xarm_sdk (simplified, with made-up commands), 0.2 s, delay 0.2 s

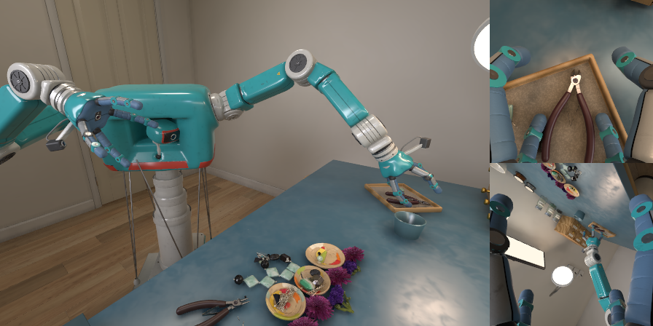R 515 72 231, 25 84 -48, -91 37 17, 126, tips 0 -73 123, 72 0 123, 0 73 123, -72 0 123. L 441 780 43, 27 61 -74, 86 19 47, 92, tips 0 56 123, 56 0 124, 0 -49 127, -48 0 127. Camera 990 261 333, -94 8 -33, 8 100 -1
right.set_servo_cartesian([514.6, 72.5, 231.1, 161.0, 59.2, -128.6])
right.set_gripper_position(850)
right.move_thumb(0.0, -72.8, 123.1)
right.move_index(72.4, 0.0, 123.3)
right.move_middle(0.0, 72.9, 123.4)
right.move_ring(-72.4, 0.0, 123.3)
left.set_servo_cartesian([441.0, 779.8, 42.8, 147.9, -28.5, 119.4])
left.set_gripper_position(619)
left.move_thumb(0.0, 56.1, 123.4)
left.move_index(56.3, 0.0, 123.6)
left.move_middle(0.0, -49.1, 126.8)
left.move_ring(-47.7, 0.0, 127.1)

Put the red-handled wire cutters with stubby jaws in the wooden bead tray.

right.set_servo_cartesian([514.9, 72.9, 231.0, 161.0, 59.2, -128.6])
right.move_thumb(0.0, -72.5, 123.2)
right.move_middle(0.0, 73.4, 123.0)
left.set_servo_cartesian([440.4, 779.6, 50.7, 148.2, -28.4, 119.3])
left.set_gripper_position(685)
left.move_index(56.8, 0.0, 123.6)
left.move_middle(0.0, -59.0, 125.5)
left.move_ring(-59.7, 0.0, 125.6)
